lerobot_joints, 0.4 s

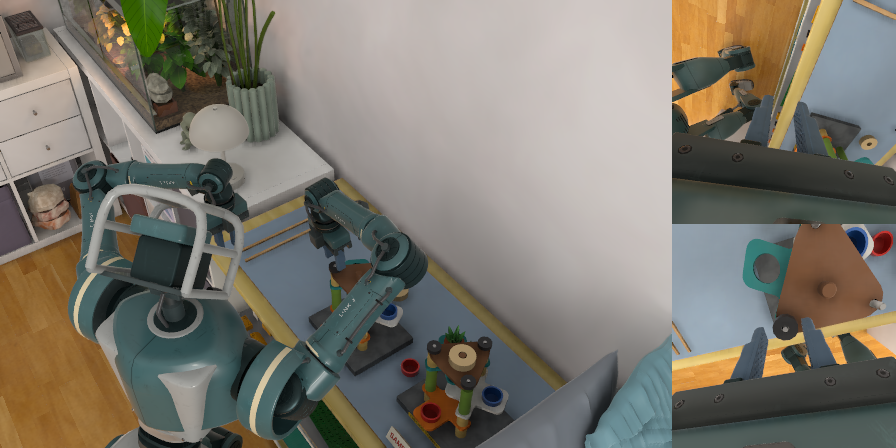R joints 123 19 -114 94 -66 77 93, 468 -61 248, 10 -5 -99, -44 -90 0, 40. L joints 105 49 -84 120 -72 100 143, 365 173 266, 0 0 -100, 94 -34 0, 25. Torso joints 322. Base. Camera -539 -740 1480, 61 41 -68, 53 -85 -3
{"right_j1.pos": 122.6, "right_j2.pos": 18.6, "right_j3.pos": -114.1, "right_j4.pos": 94.0, "right_j5.pos": -66.2, "right_j6.pos": 77.4, "right_j7.pos": 92.5, "right_grip.pos": 36, "left_j1.pos": 105.1, "left_j2.pos": 48.8, "left_j3.pos": -83.9, "left_j4.pos": 119.7, "left_j5.pos": -72.3, "left_j6.pos": 100.0, "left_j7.pos": 143.3, "left_grip.pos": 23, "t1.pos": 321.5, "forward.pos": 0.0, "left.pos": 0.0, "turn_left.pos": 0.0}

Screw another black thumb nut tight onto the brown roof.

{"right_j1.pos": 127.0, "right_j2.pos": 19.5, "right_j3.pos": -114.5, "right_j4.pos": 102.2, "right_j5.pos": -76.5, "right_j6.pos": 73.5, "right_j7.pos": 89.7, "right_grip.pos": 36, "left_j1.pos": 105.1, "left_j2.pos": 48.8, "left_j3.pos": -83.9, "left_j4.pos": 119.7, "left_j5.pos": -72.3, "left_j6.pos": 100.0, "left_j7.pos": 143.3, "left_grip.pos": 23, "t1.pos": 321.5, "forward.pos": 0.1, "left.pos": 0.2, "turn_left.pos": 0.0}
